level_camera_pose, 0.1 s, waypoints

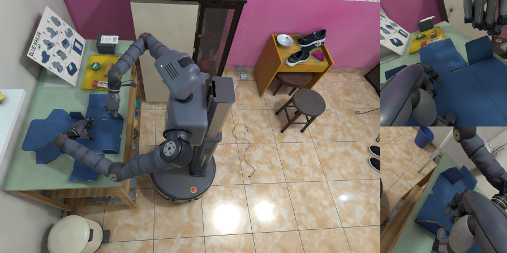R -329 1105 664, -14 99 -1, -1 -1 -100, 17, tips 17 24 106, 17 67 108, 6 44 74, -10 40 66, -21 39 59. L -460 1167 581, 35 91 22, 9 20 -98, 43, tips 15 -6 114, 14 -85 118, 6 -44 74, -10 -40 66, -21 -39 59. Base. Camera 1184, 7 88 47, 100 -8 0
R418776416486599499499499400017t500500500i500500500m500500500r500500500l500500500 L385792395535591522509520402043t500500500i500500500m500500500r500500500l500500500 B500500500

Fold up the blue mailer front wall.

R418781416486599499496498400013t500503500i500497500l500500499 L385794395536591523509521403049t495507500
